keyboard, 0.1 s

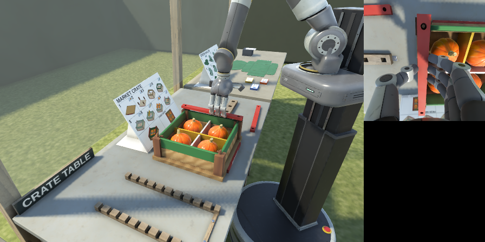R 182 522 983, -2 100 -2, -47 -3 -88, 21, tips 0 -27 176, 30 17 178, 0 17 178, -30 18 177. Base. Camera 677, -1 51 86, 100 2 0

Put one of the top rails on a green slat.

> f4 x15
